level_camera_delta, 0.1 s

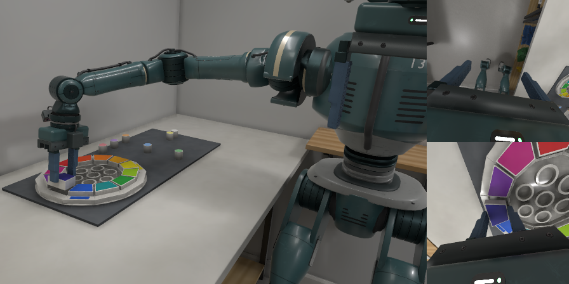R -344 370 756, -6 99 -12, 43 13 89, 41. L 198 88 343, 0 100 0, -85 0 52, 110. Base. Camera 1215, 2 32 95, 100 -7 0

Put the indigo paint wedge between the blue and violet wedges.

R500505500500500500490 L500500500 B500500500
